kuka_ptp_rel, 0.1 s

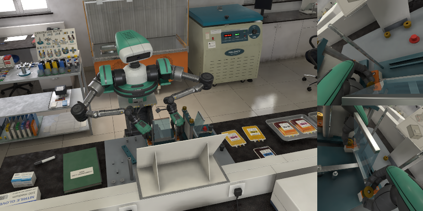R joints 66 43 -73 122 54 -63 34, 416 8 81, -9 8 -99, 72 70 0, 22, tips 15 29 124, 24 66 125, 6 65 125, -10 40 64, -22 39 58. L joints 81 64 -88 135 45 -90 97, 416 193 82, -8 -4 -100, -90 -42 9, 22, tips 15 -28 124, 23 -65 124, 6 -66 124, -10 -40 64, -21 -39 58. Torso joints 239. Base. Camera 1816 -171 1187, -84 15 -52, 21 98 -4

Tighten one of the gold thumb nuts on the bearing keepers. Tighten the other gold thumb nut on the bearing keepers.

R: PTP_REL {A1 -1.35, A2 -3.13, A3 -0.17, A4 0.98, A5 -7.25, A6 -8.64, A7 12.52}
R: GRIP(5.7)
R: SET_ring({ring_x 0.0, ring_y 0.0, ring_z -1.2})
L: PTP_REL {A1 -0.05, A2 3.01, A3 0.28, A4 -0.48, A5 3.15, A6 8.09, A7 -13.63}
L: GRIP(6.6)
L: SET_thumb({thumb_x -0.6, thumb_y -1.0, thumb_z -0.2})
L: SET_index({index_x 0.1, index_y 1.4, index_z -0.2})
L: SET_middle({middle_x 0.0, middle_y 1.0, middle_z -0.2})
L: SET_ring({ring_x 0.0, ring_y 0.2, ring_z -1.2})
